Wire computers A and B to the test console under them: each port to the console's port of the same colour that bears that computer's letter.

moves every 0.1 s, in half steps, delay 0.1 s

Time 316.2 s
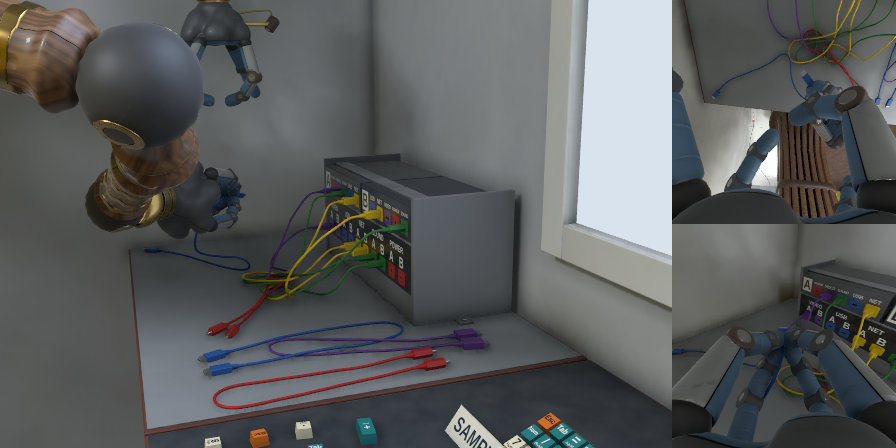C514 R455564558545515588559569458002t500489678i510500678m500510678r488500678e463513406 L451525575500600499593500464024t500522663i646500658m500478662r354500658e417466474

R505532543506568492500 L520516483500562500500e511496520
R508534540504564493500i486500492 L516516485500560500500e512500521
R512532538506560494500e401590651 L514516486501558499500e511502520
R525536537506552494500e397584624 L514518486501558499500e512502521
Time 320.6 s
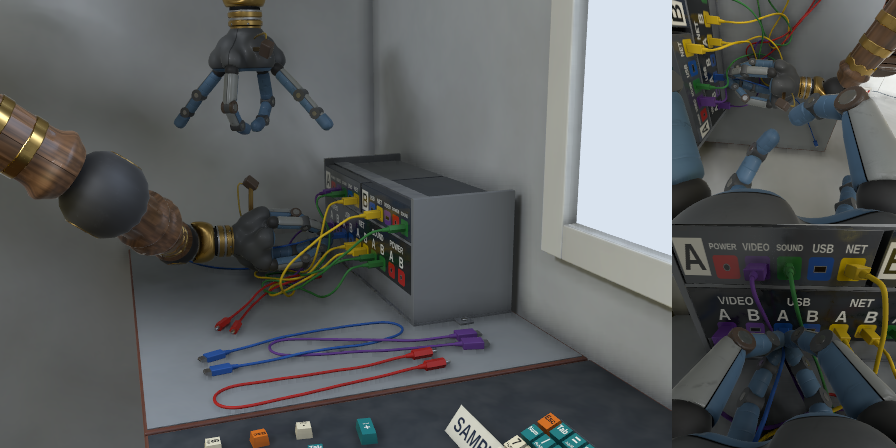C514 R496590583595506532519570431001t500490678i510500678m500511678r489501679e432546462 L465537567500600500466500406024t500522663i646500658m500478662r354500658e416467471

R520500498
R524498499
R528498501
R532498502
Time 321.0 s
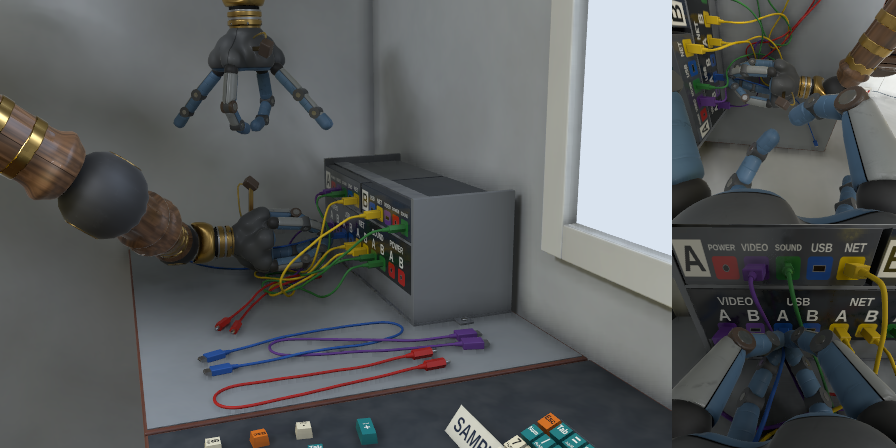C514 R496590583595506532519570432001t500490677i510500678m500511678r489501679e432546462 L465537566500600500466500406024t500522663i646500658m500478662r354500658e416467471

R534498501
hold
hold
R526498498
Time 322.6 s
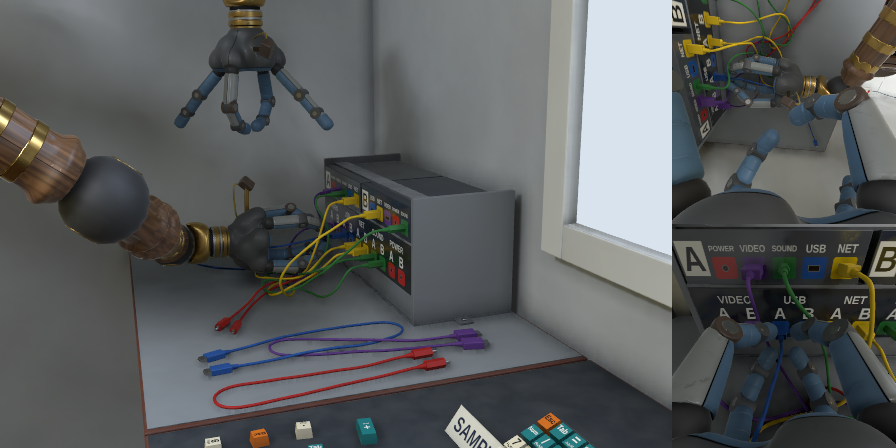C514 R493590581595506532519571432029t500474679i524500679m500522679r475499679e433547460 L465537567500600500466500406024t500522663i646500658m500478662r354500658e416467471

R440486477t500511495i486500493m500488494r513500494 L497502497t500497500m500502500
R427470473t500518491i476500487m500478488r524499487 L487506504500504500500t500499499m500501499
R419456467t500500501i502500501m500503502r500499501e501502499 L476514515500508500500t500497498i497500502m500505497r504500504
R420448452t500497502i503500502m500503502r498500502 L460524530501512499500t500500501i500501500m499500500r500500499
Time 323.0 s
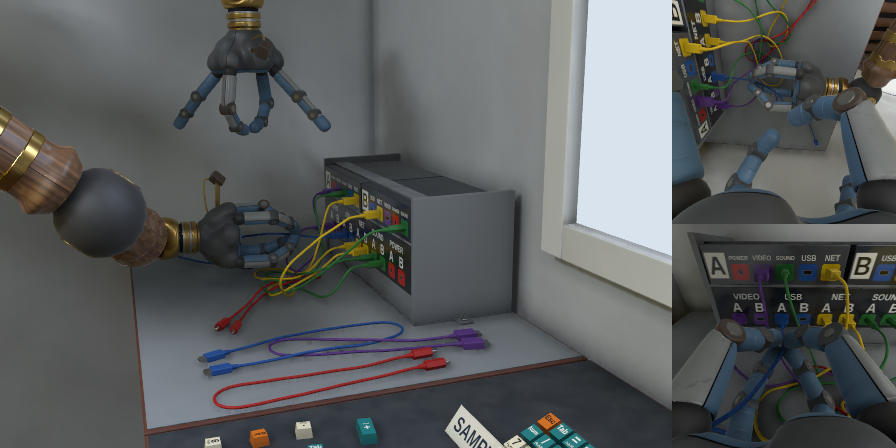C514 R479585576594506532519571432005t500486674i511499672m499510672r487499673e433550455 L464538568500600500464500407021t500520662i646500658m500480662r354500658e416467471

R431446431500498500500t500499501i499501500m501499500r501501500 L447534540501516499500t500498499i499500501m500503499r502500501e523510539
R461458407500496500500t500498499i501500499m500501499r500500498 L432542548500520500500t500496498i493500506m500505497r505500504
R490470391501494499500t500488501i513500502m500513502r488500501 L425546555501522501500t500500501i501500499m500499501r498500498
R505476381501494499500t500481503i523500504m500523504r479500504 L419550561501524501500t500499500i500500499m500501500r499500500
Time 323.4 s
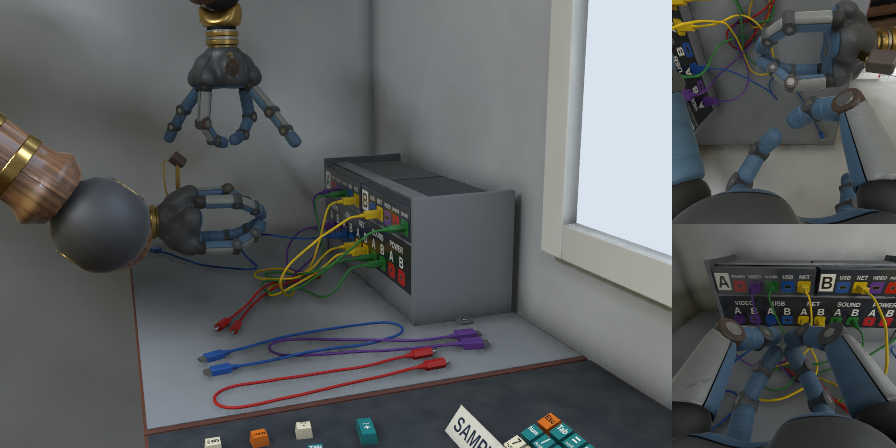C514 R467575561593507535520571432014t500481676i515500674m500514674r484500674e438551441 L451546578501600500452500412013t500517661i642500661m500484660r358500661e418470474

R510478377499494499500i520500504m500520504r481500504 L419552563500526500500t500502502i505500496m500498503r496500497e538526577
R511478376499494499500 L419556563500524500500t500499500i502500499m500500501r499500499e538528580
R510478377500494500500 L422562561501522501500t500501501i502500498m500499502r499500499e535538583
R510476377500494500500t500499500 L438578554503518500500r498500498e529552577
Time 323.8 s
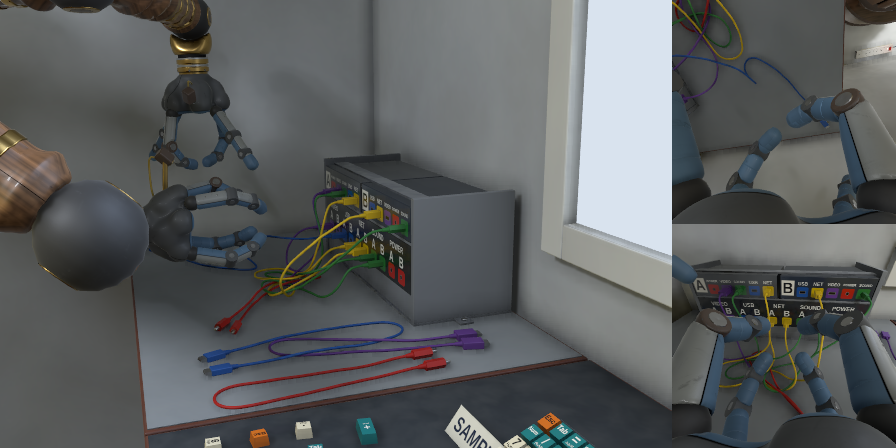C514 R468570535591507541524570433053t500463679i536500679m500536679r463500679e445547413 L434558592500600499436500423016t500517662i646500657m500482662r356500660e423476484

R510478377500492500500 L458592543503512500500i502500498e524562574
R511478376500492500500 L475592529i503500497e517562564
R511480376500494500500 L487584518i503500497e512558555
R513478374500494500500 L494562511i505500496e509542547
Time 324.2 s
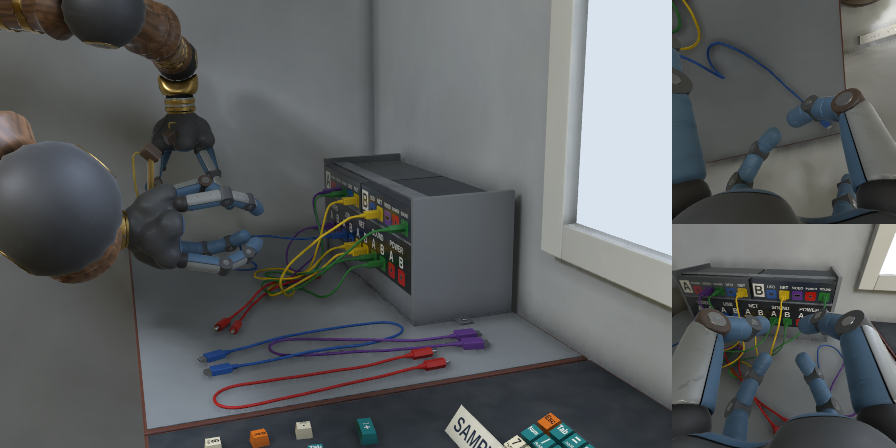C514 R469565509588508547528571435054t500463679i537500679m500537679r462500679e449535385 L426577601500600500430500428017t500518663i642500661m500481663r356500659e427487494

R515480374500494500500 L496542507i503500497
R524478377499494499500 L497522503
R532480380499494499500 Li505500496
R542482382500496500500 L500500497i503500497
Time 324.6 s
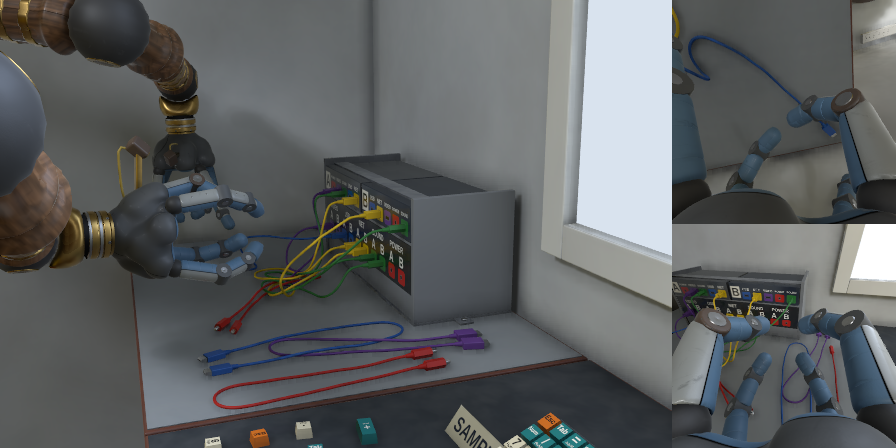C514 R473560483585508551531570436054t500463679i537500679m500537679r462500679e446515358 L425585603500600500431500428017t500518663i641500662m500481663r356500659e427493498

R551484385500498500500 L500500497500500500500
R556486391500498500500 Li504500496
R562486397 L499500499i503500497
R561488408e447452442 Li503500497
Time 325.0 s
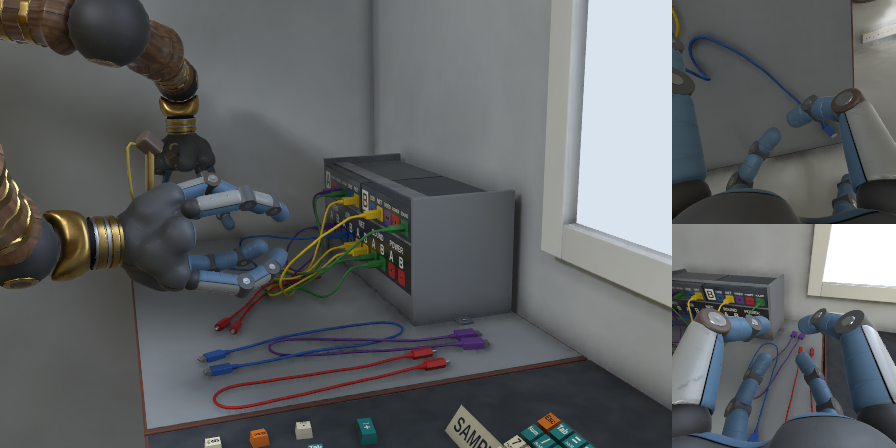C514 R484556459584509553533570437054t500463679i537500679m500537679r462500679e437492338 L425585603500600500431500428017t500518663i641500662m500481663r356500659e427493498

R553490422e424500435 Li503500497
R538492439e428520445 Li503500497
R525496457e448526466 Li507500494
R513498479e483516491 Li507500494
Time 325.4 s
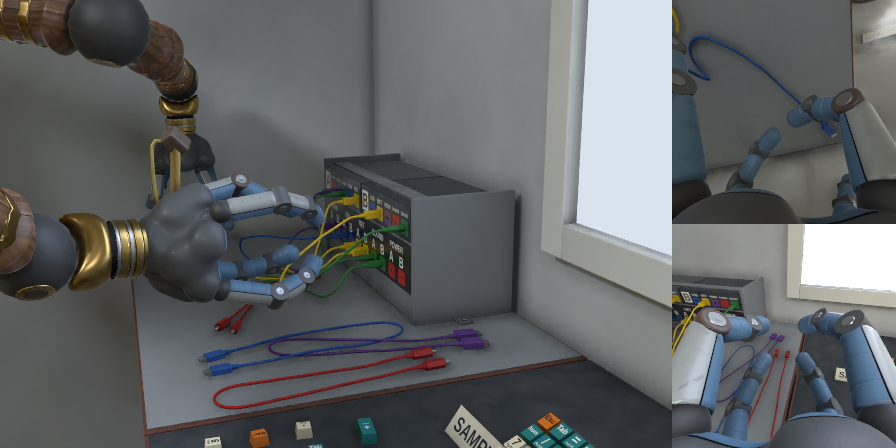C514 R494554444584509553532570437054t500463679i537500679m500537679r462500679e420487323 L425585603500600500431500428017t500518663i639500664m500481663r356500659e427493498

R504502493e507506504 Li508500493
Li503500497
hold
hold
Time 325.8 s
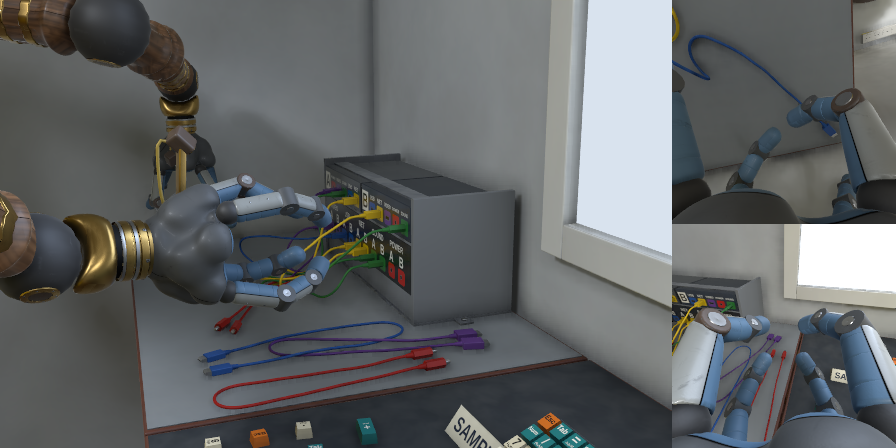C514 R495554443584509553533570437054t500463679i537500679m500537679r462500679e416489320 L425585603500600500431500428017t500518663i646500658m500481663r356500659e427493498

hold
L499498496
hold
hold
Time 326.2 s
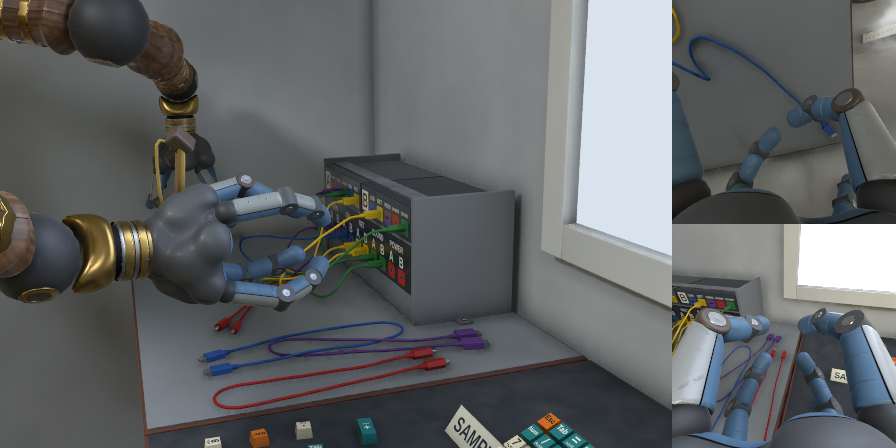C514 R495554442584509553533570437054t500463679i537500679m500537679r462500679e415489320 L425585603500600500431500428017t500518663i646500657m500481663r356500659e427493498

L499516496500494500500
L497534494500488500500
L495556491500480500500
L495566491500476500500e502532528
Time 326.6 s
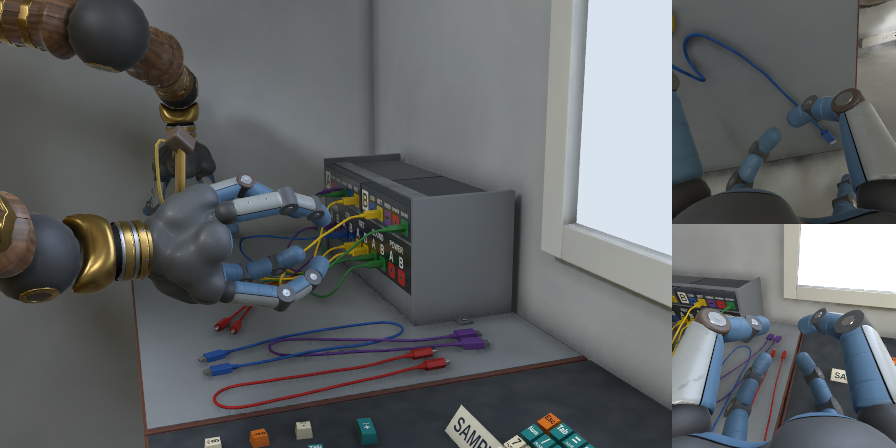C514 R495554442584509553533570437054t500463679i537500679m500537679r462500679e416489320 L425590603500600500435500424017t500518663i646500657m500481663r356500659e427495498

L495562491500478500500e502528528
L496550493501482499500e502524526
L496534496501490499500
L497524497
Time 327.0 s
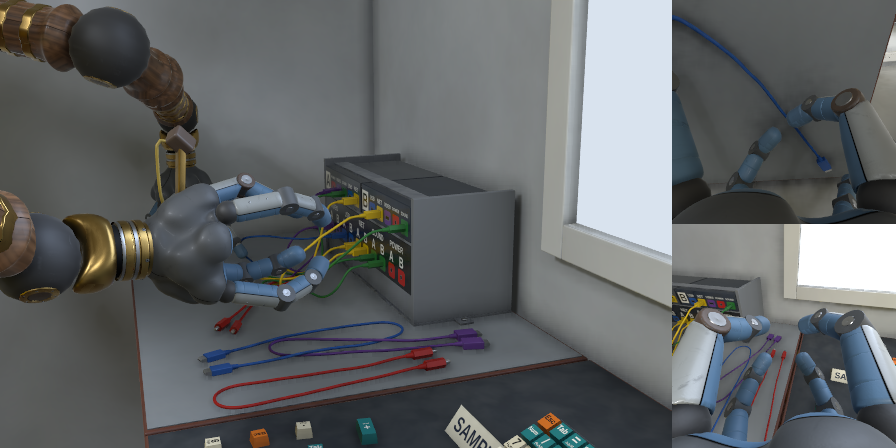C514 R495554443584509553533570437054t500463679i537500679m500537679r462500679e416489320 L424602601500600500448500415017t500518663i646500657m500481663r356500659e426500499

R499500496 L497518497
L499518496t500497500m500503500r498500498
L500514497t500495500m500505500
L500508497t500495500m500505500
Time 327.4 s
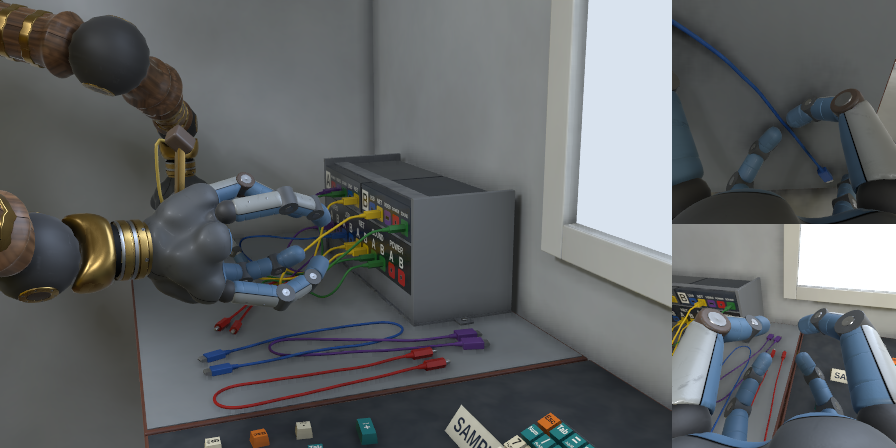C514 R495554442584509553533570437054t500463679i537500679m500537679r462500679e415489320 L424606601500600500448500414014t500517663i646500657m500483663r356500660e426503499

Lt500495500m500505500
L499506496t500495500m500505500
Lt500495500m500505500
L500506497t500496501m500504501
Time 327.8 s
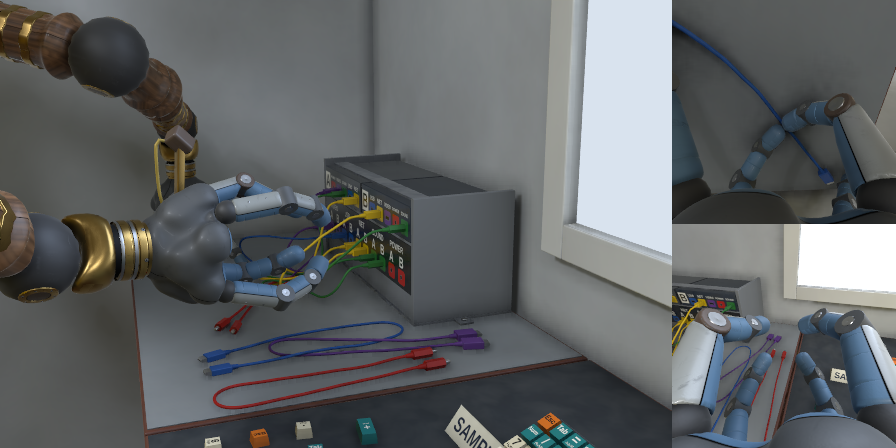C514 R495554442584509553533570437054t500463679i537500679m500537679r462500679e415489320 L424607601500600500448500414001t500510662i646500657m500489662r357500660e426503500

Lt500496501m500504501
L499504499t500496501m500505501
L499498499t500499500m500501500
L500492497t500496496i498500502m500506495r499500499
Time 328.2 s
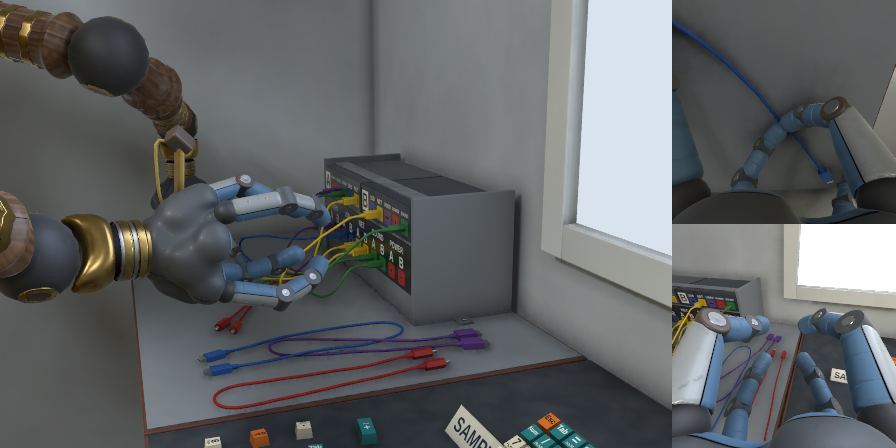C514 R495554442584509553533570437054t500463679i537500679m500537679r462500679e416489320 L424606601500600500448500414000t500507664i646500657m500491664r357500660e426503500

L499488496t500492493i493500506m500512490r502500502
L500482492t500490492i493500506m500515488r506500505
L502484476i492500506r508500507
L504488460i492500506r509500506e499488490
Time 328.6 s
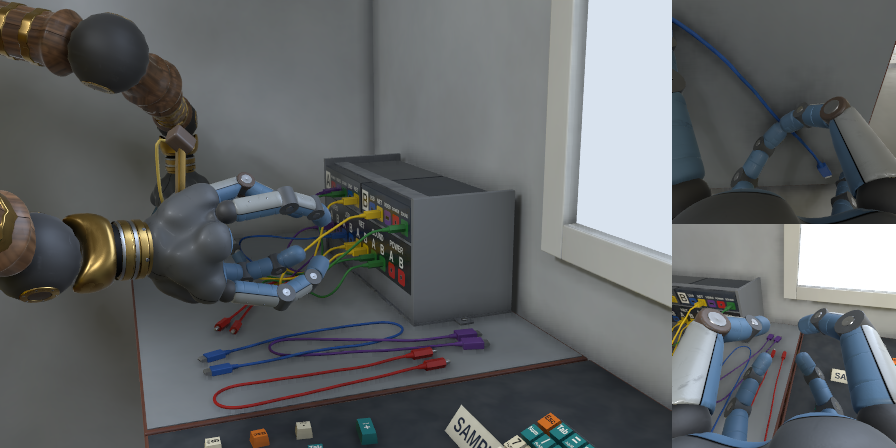C514 R495554443584509553533570437054t500463679i537500679m500537679r462500679e415489320 L424603600500600500448500414000t500507663i640500663m500491664r361500664e426502499

L505492445i492500506r507500505e495486474
L510494432i492500505r507500505e489488463
L511496428i492500505r508500505e485490456
L511496428i492500505r504500503e485488461
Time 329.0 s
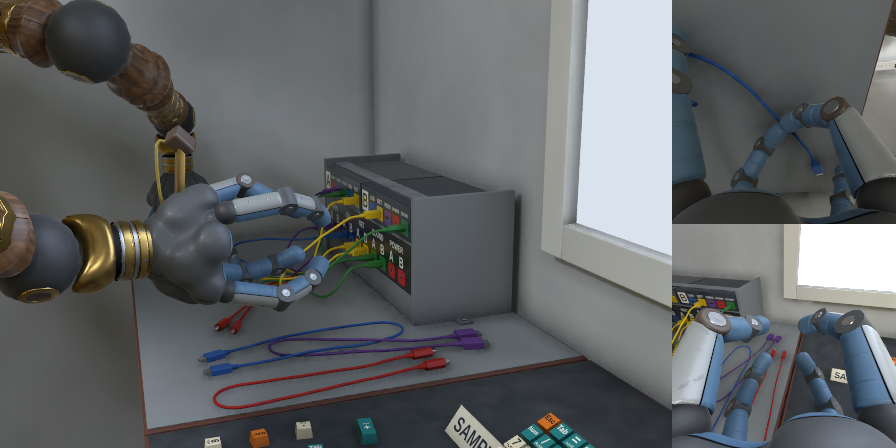C514 R495554442584509553533570437054t500463679i537500679m500537679r462500679e415489320 L426602588500600500448500414000t500507663i630500670m500491664r370500671e423498488

L510500427i492500505r501500500
L510504427i492500504r501500500
L510506427r498500499
L509508431i496500502e484492471
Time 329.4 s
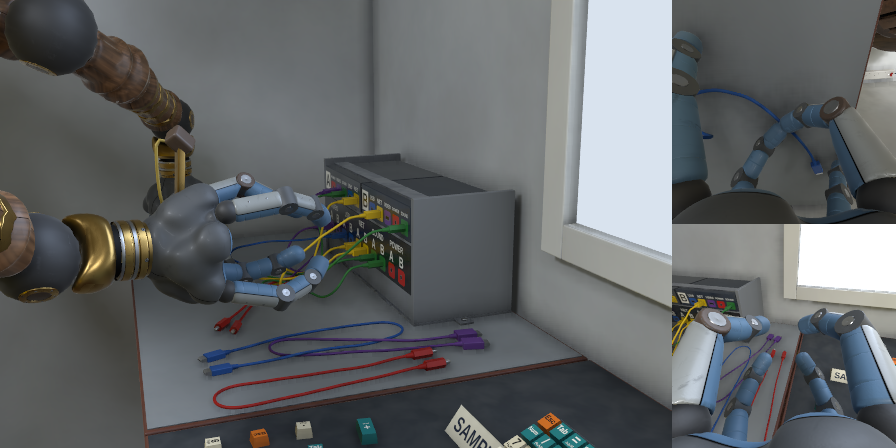C514 R495554442584509553533570437054t500463679i537500679m500537679r462500679e415489320 L428602573500600500448500414000t500507663i620500675m500491664r378500675e417495474

L508508445i496500502
L507506461i497500501
L503506477t500496495i506500497m500508492r495500496
L500506492t500507498i517500491m500496497r491500493
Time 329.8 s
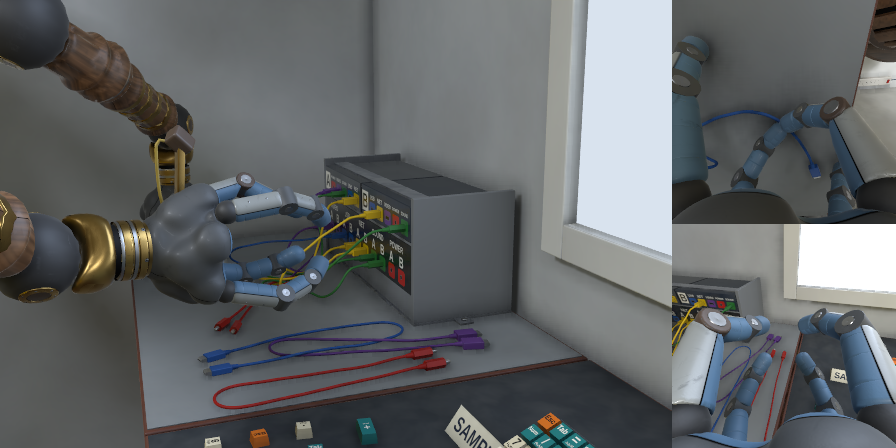C514 R495554442584509553533570437054t500463679i537500679m500537679r462500679e416489320 L430603562500600500448500415000t500507663i616500677m500491664r373500672e411493465

L499508499t500514499i528500482m500488499r483500487
Lt500514501m500486501r483500487
L500488497i511500491m500490502r488500490
L500470497i505500496r492500493
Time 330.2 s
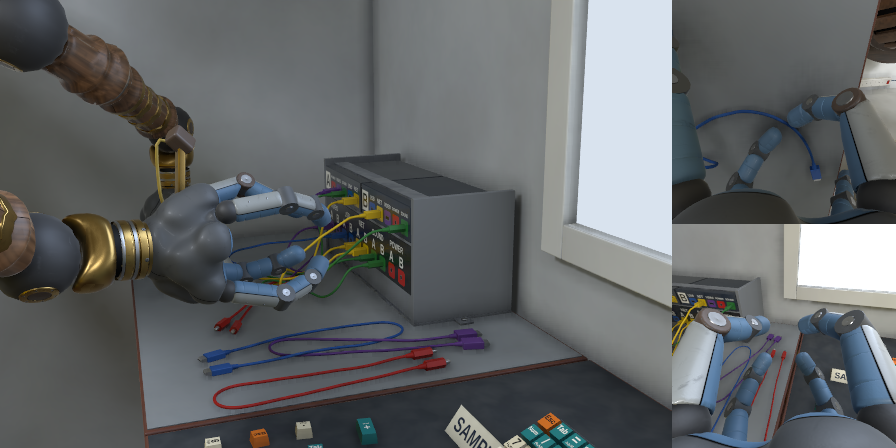C514 R495554442584509553533570437054t500463679i537500679m500537679r462500679e416489320 L430604562500600500448500415021t500521663i643500660m500480662r360500663e411494465

L499454496r495500496
L497444497e514466514
L499438499t500499500i501500499
L501440499
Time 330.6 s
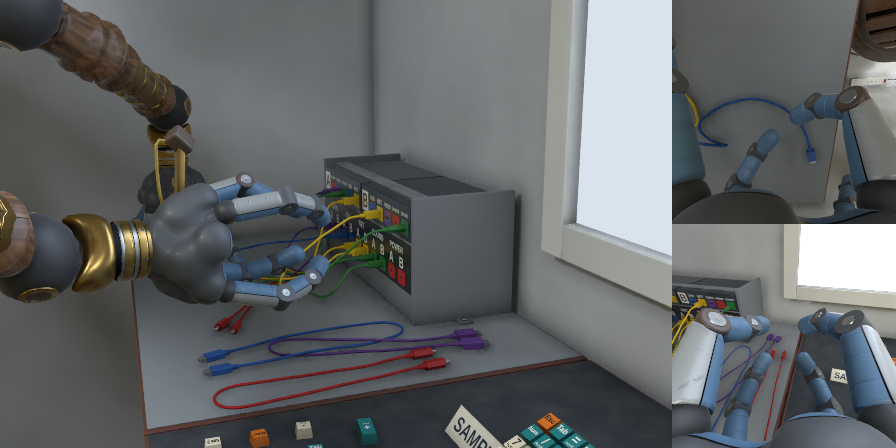C514 R495554442584509553533570437054t500463679i537500679m500537679r462500679e416489320 L430593562501600500448500414025t500522663i644500659m500478663r355500659e411487464

L500450497r499500499
L500464497
L499480499
hold
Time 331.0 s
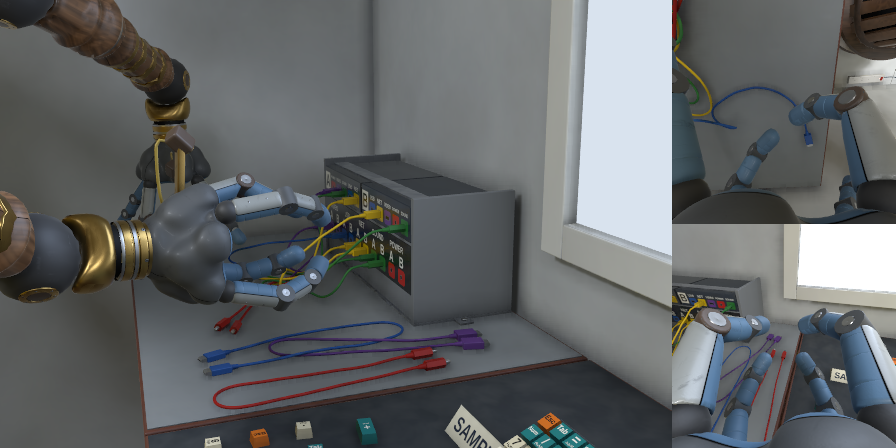C514 R495554442584509553533570437054t500463679i537500679m500537679r462500679e416489320 L430583562501600500448500415024t500521663i644500659m500478663r354500658e410481462

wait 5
L499502499
hold
L500502497
hold
L499498496
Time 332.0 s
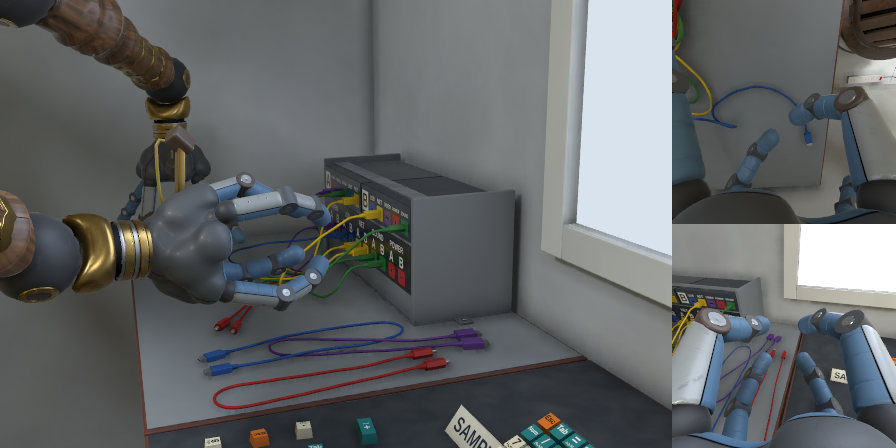C514 R495554442584509553533570437054t500463679i537500679m500537679r462500679e416489320 L430583562500600500448500414024t500521663i644500659m500478663r354500657e410481462

L497484500
L494468506500504500500e519480526
L482468531500516500500e532488545
L470478562500528500500e547504566
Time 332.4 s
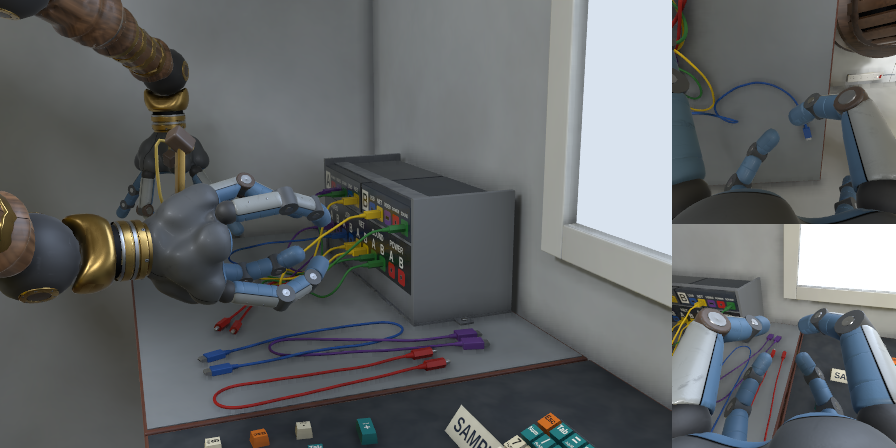C514 R495554442584509553533570437054t500463679i537500679m500537679r462500679e416489320 L429579564500600500446500416024t500521663i644500659m500478663r354500657e410478462

L457496588500540500500e559528593
L451510602500546500500e563542612
L453516595500544500500e556544613
L460520577500538500500e543542600
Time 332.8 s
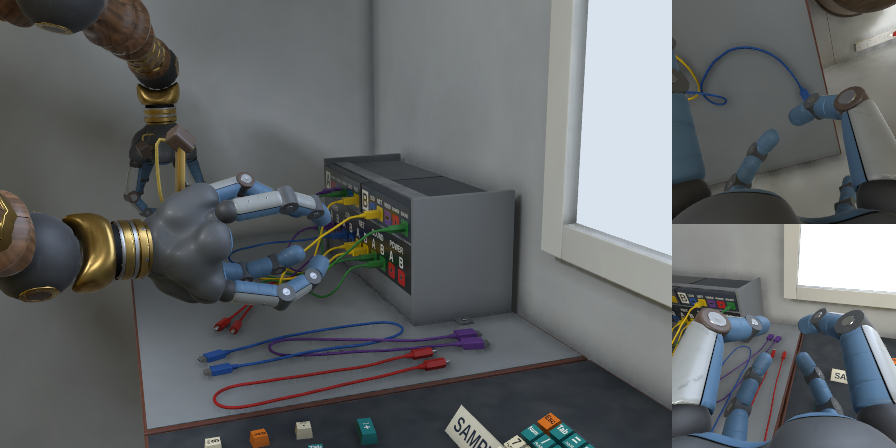C514 R495554443584509553533570437054t500463679i537500679m500537679r462500679e416489320 L420578584500600499423500436024t500521663i644500659m500478663r354500657e420482477

L475528546503524500500e525542573
L490532518503510500500e513534543
L496522501e509518530
Le508510526
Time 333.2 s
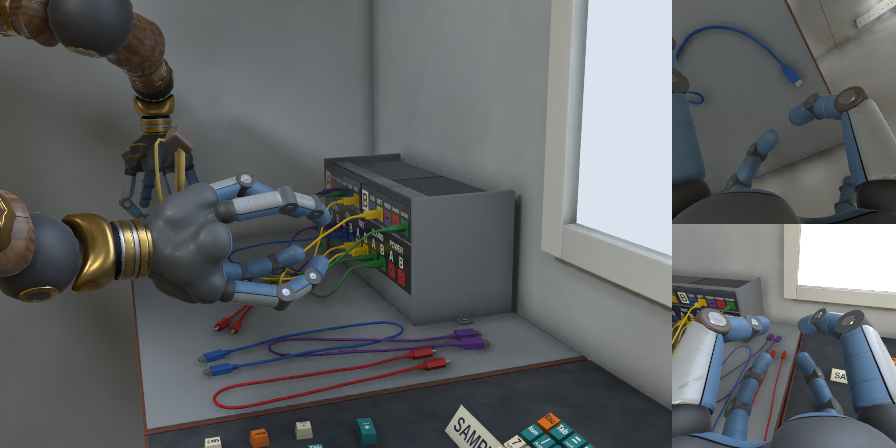C514 R495554442584509553532570437054t500463679i537500679m500537679r462500679e415489320 L416584593500600500414500449024t500521663i644500659m500478663r354500657e424490489

hold
hold
L495516491
L489534483500502500500
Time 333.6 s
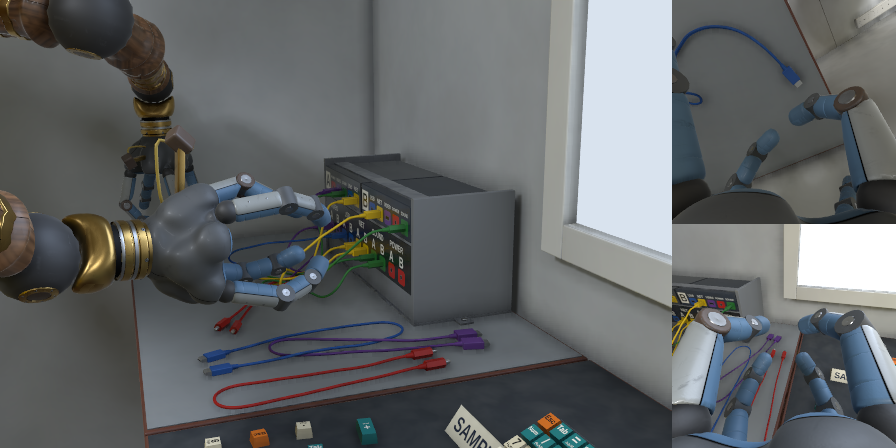C514 R495554442584509553533570437054t500463679i537500679m500537679r462500679e415489320 L416585593500600500414500449024t500521663i644500659m500478663r354500657e424490489

L484554477
L479564473500502500500e497540508
L478562474500502500500e497538508
L485552478501502499500e497534511
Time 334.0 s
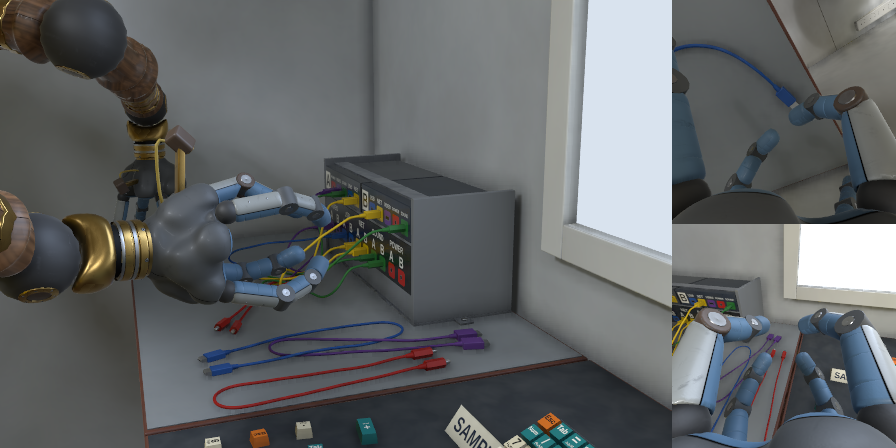C514 R495554442584509553532570437054t500463679i537500679m500537679r462500679e415489320 L412595589500600500413500450024t500521663i644500659m500478663r354500657e422496486

L490538487
L495526491500502500500
L499520496
L500518497t500497500m500503500
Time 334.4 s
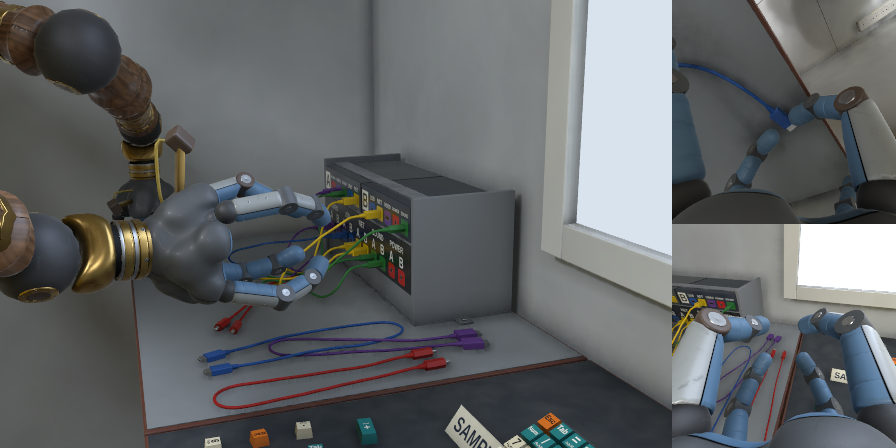C514 R495554442584509553533570437054t500463679i537500679m500537679r462500679e416489320 L410605586500600500413500451024t500521663i644500659m500478663r354500657e421501485

L499514499t500495500m500505500
L499508499t500495500m500505500
Lt500495500m500505500
L500506497t500495500m500505500
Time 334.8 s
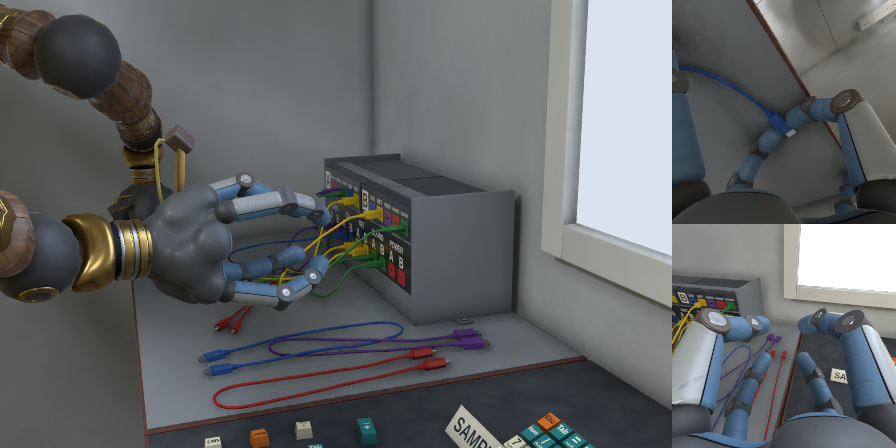C514 R495554442584509553533570437054t500463679i537500679m500537679r462500679e416489320 L410607586500600500413500451015t500516663i644500659m500482663r354500657e420503485

L500508497t500498499i501500499m500504498r501500501
Lt500493494i498500501m500513491r505500504
Lt500487489i495500505m500521483r507500506
L500504497t500486488i492500506m500522481r508500506
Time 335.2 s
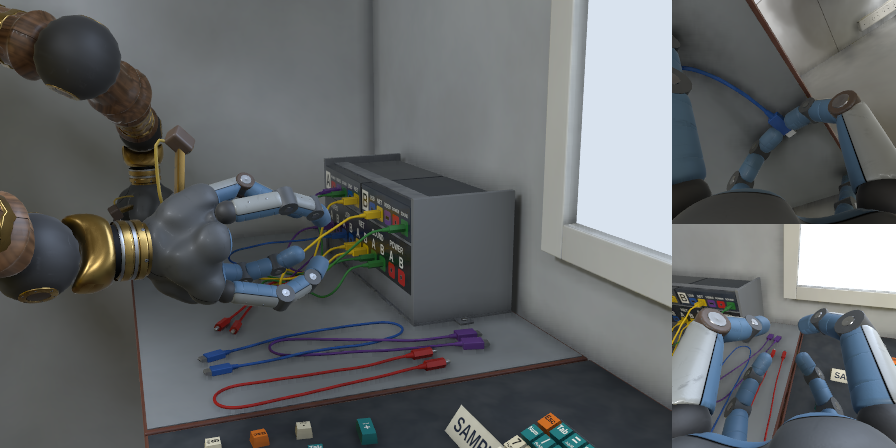C514 R495554442584509553533570437054t500463679i537500679m500537679r462500679e416489320 L410607586500600500413500451011t500514661i641500662m500484661r357500660e420503485

L499494496t500486489i492500506m500522482r508500506
L497484497i492500506r508500506
L499476499i492500506r508500506
L500472497i492500505r508500505
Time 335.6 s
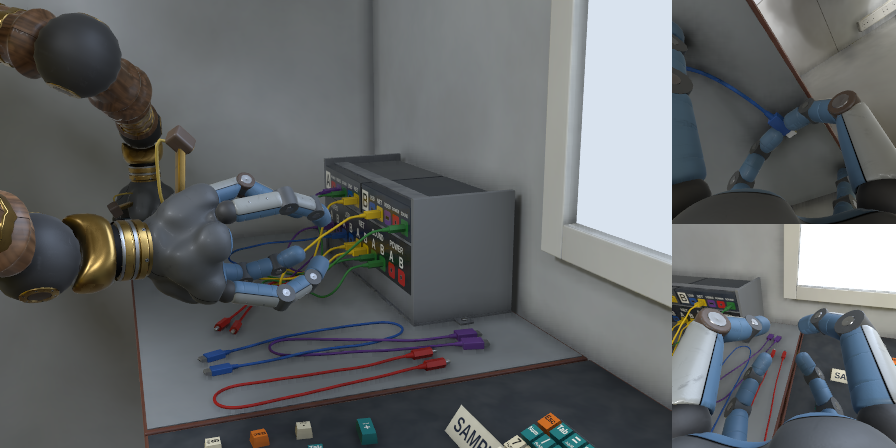C514 R495554442584509553533570437054t500463679i537500679m500537679r462500679e416489320 L410605586500600500413500451010t500514661i634500668m500484661r366500667e420503485

L500466497i493500504r508500505e512484519
R499502499 L502460496i494500503r508500505e514478520
R490502507500496500500 L506444492500502500500i494500503r508500505e512468513
R477504519500492500500e503522506 L513432485500506500500i494500503r508500504e508462503
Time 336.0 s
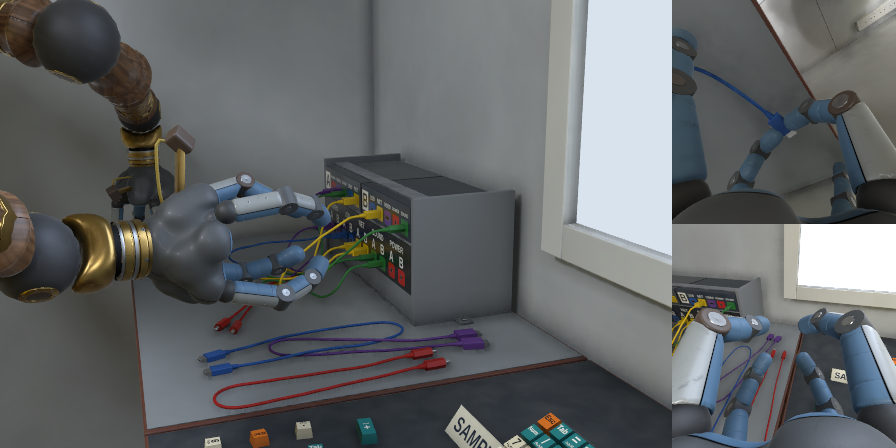C514 R495554443584509553533570437054t500463679i537500679m500537679r462500679e416489320 L410596586500600500413500452010t500514661i625500673m500484661r375500673e421498484

R463506533500488500500e493538501 L537436467500516500500i494500503r505500502e499464484
R448508544499482501500e508528509 L559446449500526500500i495500502r503500501e487468469
R437510558499478501500 L572452442501530501500i496500502r504500501e484470463
R426510571499474501500 L576454441501532501500e484472469
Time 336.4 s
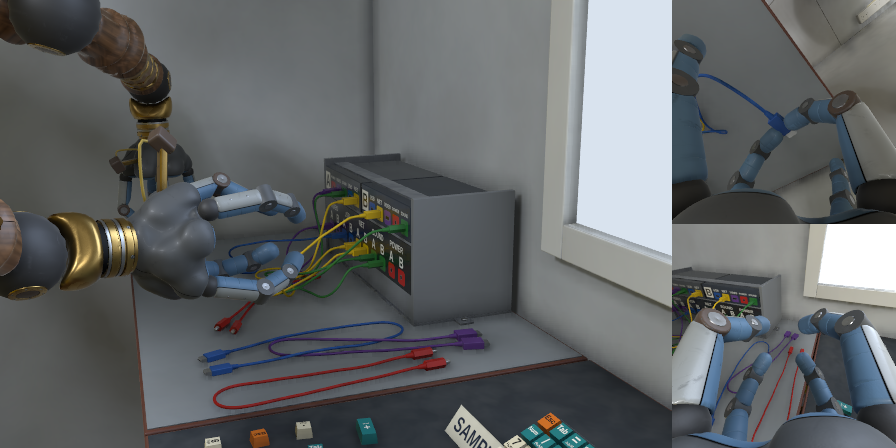C514 R486555452578510562539570440054t500463679i537500679m500537679r462500679e413494319 L420583578500600500407500464010t500514661i618500676m500484661r382500676e418489475

R422512578497472503500 L578456439500532500500e485474473
R419512577497470503500 L575458439499532499500e488476479
R421512576497470503500 L573456438499532499500e490472484
R421512576497472503500 L573456438500532500500e492476489
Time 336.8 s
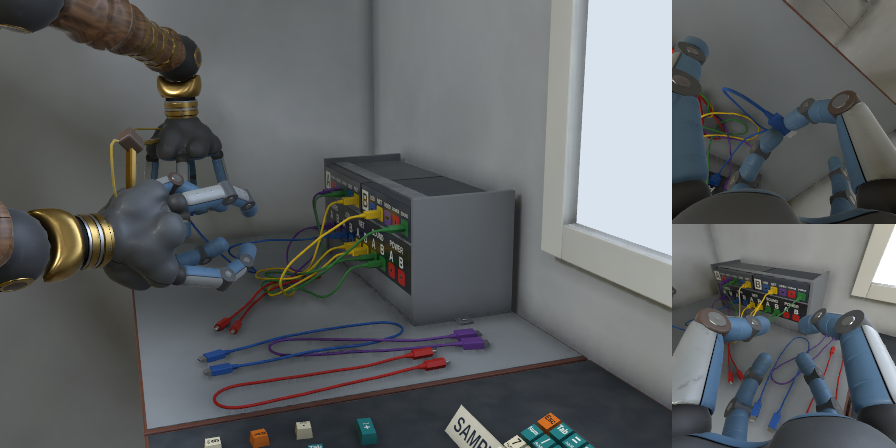C514 R468557470564512576549569448054t500463679i537500679m500537679r462500679e420496324 L437573565500600500401500488010t500514661i616500677m500484661r385500677e412482464

R419512577497472503500 L576456438500532500500e495474491
R421510576499470501500 L576456438500532500500
R422512575497470503500 L575456439499532499500
R426510573497472503500 L568462446499530499500
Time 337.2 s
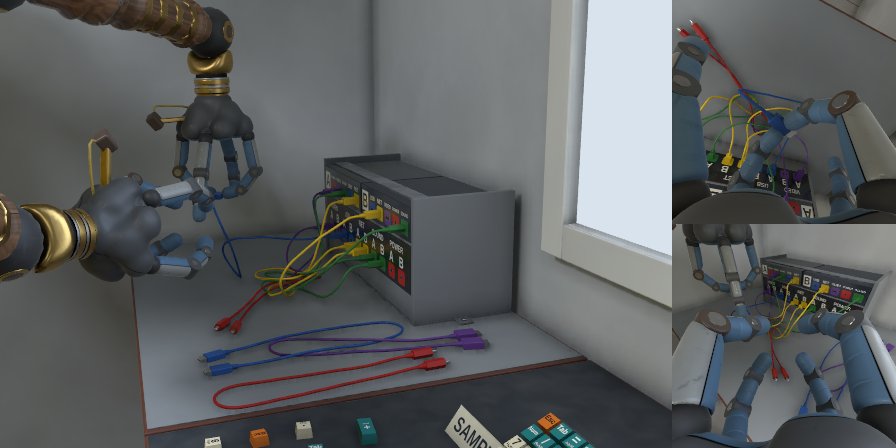C514 R450559488546515588559569458054t500463679i537500679m500537679r462500679e430500332 L453563552499600501401499513010t500514661i616500677m500484661r385500677e407477458

R432510565499476501500 L536494485500522500500
R444508554499480501500 L501526521500514500500
R460506539499484501500 L485534534e532512539
R471504525500488503500 L482526525
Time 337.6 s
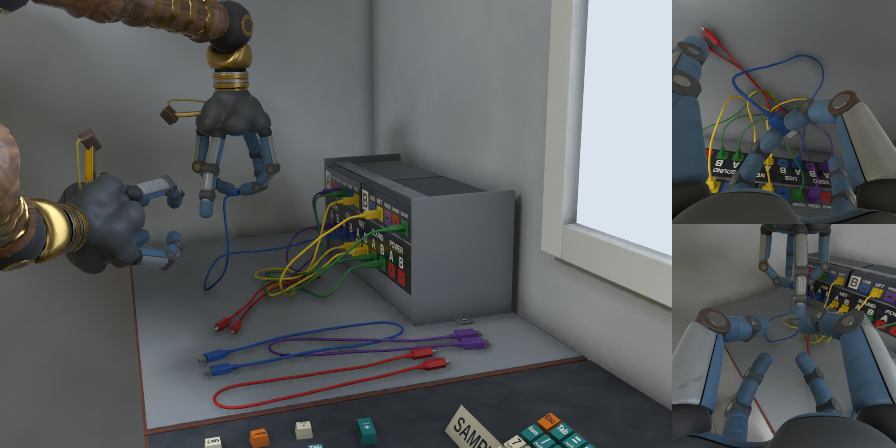C514 R436561503531517594564569467054t500463679i537500679m500537679r462500679e440503344 L460563551499600501404499528010t500514661i616500677m500484661r385500677e407477458

R484504510 L488514511
R496502498500498500500
hold
hold
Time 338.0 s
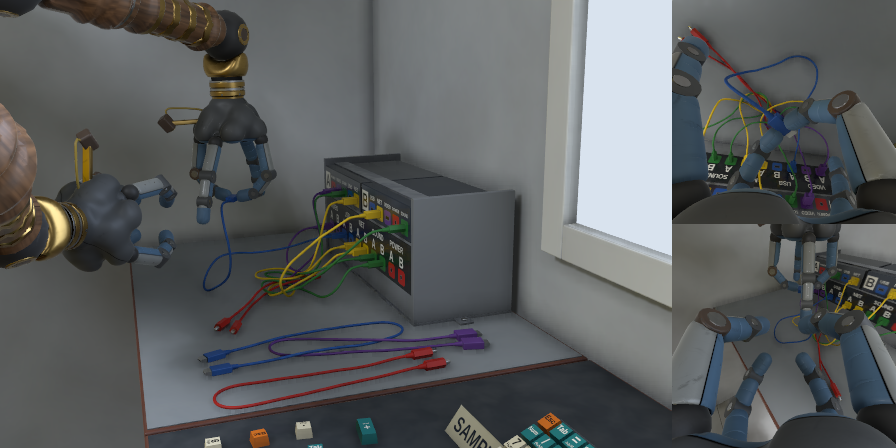C514 R433562505527517595565570469054t500463679i537500679m500537679r462500679e443504348 L458566554500600500404500527010t500514661i616500677m500484661r385500677e409478460

hold
hold
hold
R502502496
hold
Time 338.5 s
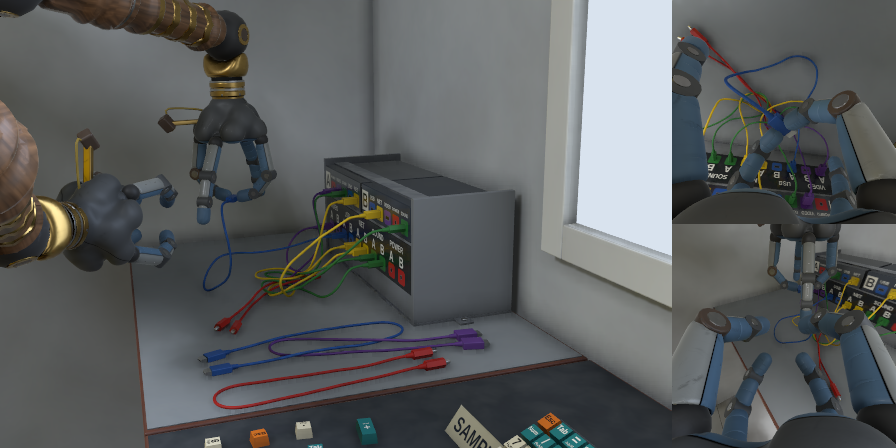C514 R434562505527517595565570469054t500463679i537500679m500537679r462500679e443503348 L458566554500600500404500527010t500514661i616500677m500484661r385500677e409478460

hold
hold
R511494500 Lt500489492i499500500m501519486
R525486503 Lt500491494m501516489
R541478508 Lt500492494m501514490
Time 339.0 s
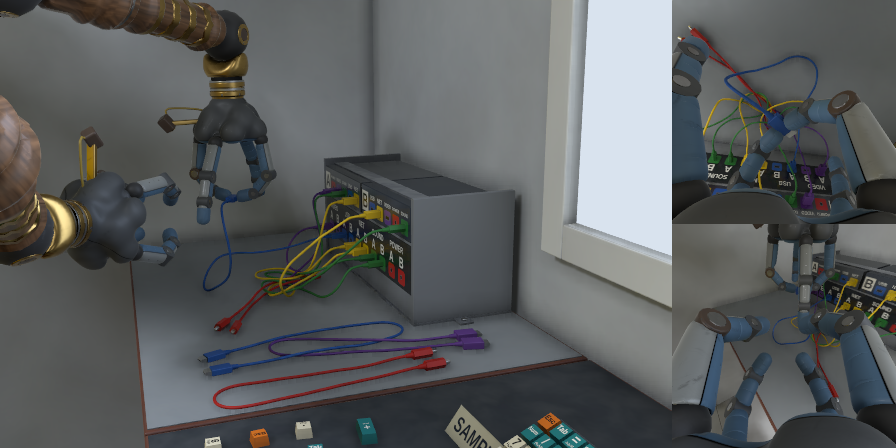C514 R436560506527517595565570469054t500463679i537500679m500537679r462500679e443503348 L458566554500600500404500527010t500514661i616500677m500484661r385500677e409478460

R552472517 Lt500493495m501512491
R551478545 Lm501511492
R544490580 Lt500494496m501510493
R541496613
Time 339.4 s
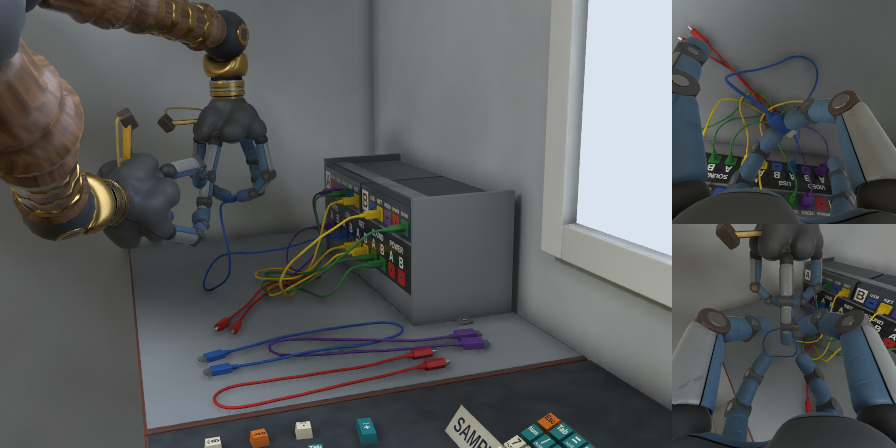C514 R446556514527517595565570469054t500463679i537500679m500537679r462500679e448497352 L458566554500600500404500527010t500514662i615500677m500484662r385500677e409478460

R537500628t500503500i497500500m500497500r503500500
R525506604t500505500i495500500m500495500r505500500 Lt500495496m501509494
R514512567i495500500m500495500r505500500
R509520536t500505500i495500500m500495500r505500500
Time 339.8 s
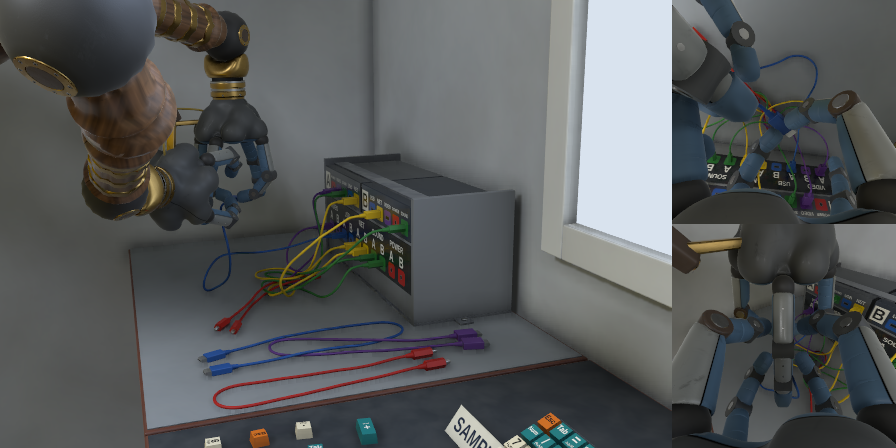C514 R454556538526517595565570469048t500466679i534500679m500534679r466500679e460498377 L458566554500600500404500527011t500515662i615500677m501484662r385500677e409478460

R507530521t500505500i495500500m500495500r505500500
R504532516t500505500i495500500m500494500r505500500 Lm500508494
R503528514t500505500i495500500m500494500r505500500
R503520509t500505500i495500500m500494500r505500500
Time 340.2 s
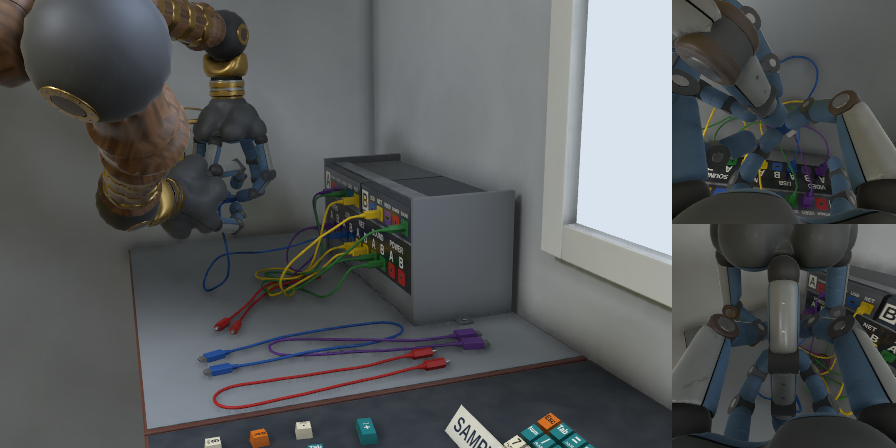C514 R455561544527517595565570469036t500472679i528500679m500528679r471500679e462503384 L458566554500600500404500527011t500515662i615500677m501484662r385500677e408478460

R501512504t500505500i495500500m500494500r505500500
R500504500t500505500i494500500m500494500r506500500 L497498497
R499500499t500505500i494500500m500494500r506500500
Rt500505500i494500500m500494500r506500500 L499498496
